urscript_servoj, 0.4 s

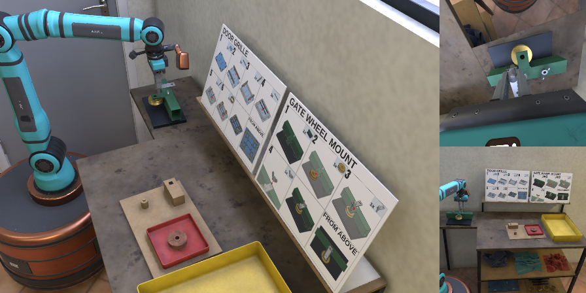R joints 20 -7 103 0 84 -16, 550 -182 159, 0 -1 -100, 7 100 -1, 17. Base. Camera 176 -1670 1123, 30 70 -65, 92 -39 0
servoj([0.3531, -0.1274, 1.8003, -0.0069, 1.4677, -0.2863])
rq_move(216)
set_base([0.000, 0.000, 0.0000])

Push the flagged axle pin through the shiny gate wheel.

servoj([0.3061, -0.1573, 1.8352, -0.0028, 1.4642, -0.2392])
rq_move(254)
set_base([0.000, 0.000, -0.0001])
